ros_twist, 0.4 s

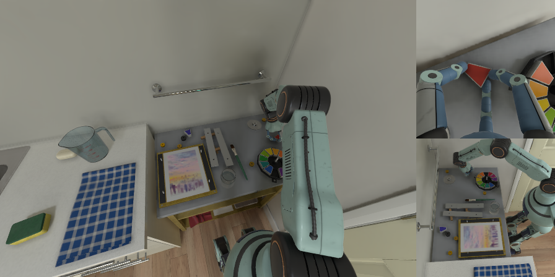R 475 -349 26, -28 -38 -88, -64 76 -12, 34, tips 0 -46 147, 12 8 146, -12 9 146. Base. Camera 46 191 700, 61 -16 -78, -25 -97 0

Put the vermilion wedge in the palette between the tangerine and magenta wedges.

twist: {linear: {x: -0.001, y: 0.010, z: 0.050}, angular: {x: 0.08, y: -0.12, z: -0.65}}
gripper: {position: 0.014}
thumb: {thumb_x: 0.000, thumb_y: 0.005, thumb_z: -0.001}
index: {index_x: -0.006, index_y: 0.008, index_z: 0.002}
middle: {middle_x: 0.001, middle_y: 0.006, middle_z: 0.003}
cmd_vel: {linear: {x: 0.000, y: 0.000}, angular: {z: 0.000}}
